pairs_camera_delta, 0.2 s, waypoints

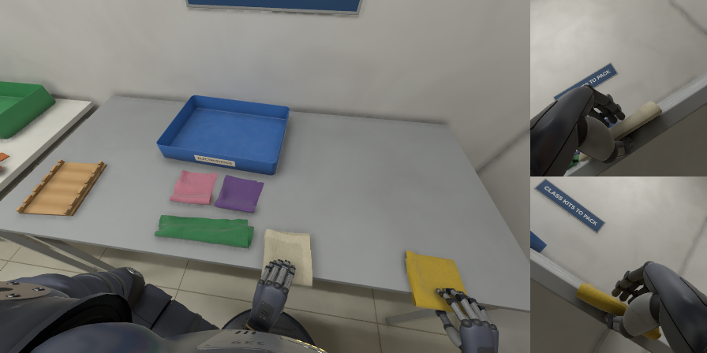R 452 317 551, 1 -41 91, 0 -91 -41, 27, tips 15 25 124, 21 67 125, 4 68 125, -13 66 122, -28 68 109. L 62 266 585, 40 -33 85, -21 87 44, 30, tips 15 -23 124, 21 -67 125, 4 -70 125, -12 -68 122, -27 -71 109. Base. Head 10 52. Camera 641, 0 -61 -79

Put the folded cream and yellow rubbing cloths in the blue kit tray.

R: position x=-1 y=+2 z=-1 grip=-8 thumb thumb_x=+0 thumb_y=+4 thumb_z=+0 index index_x=+0 index_y=-3 index_z=+0 middle middle_x=+0 middle_y=-4 middle_z=+0 ring ring_x=+0 ring_y=-3 ring_z=+0 little little_x=+0 little_y=-3 little_z=+0 | L: position x=-1 y=+2 z=+0 grip=-7 thumb thumb_x=+0 thumb_y=-4 thumb_z=+0 index index_x=+0 index_y=+3 index_z=+0 middle middle_x=+0 middle_y=+4 middle_z=+0 ring ring_x=+0 ring_y=+3 ring_z=+0 little little_x=+0 little_y=+4 little_z=+0 | base forward=+0 left=+0 turn_left=+0.0 | head pan=+0.1 tilt=+0.0
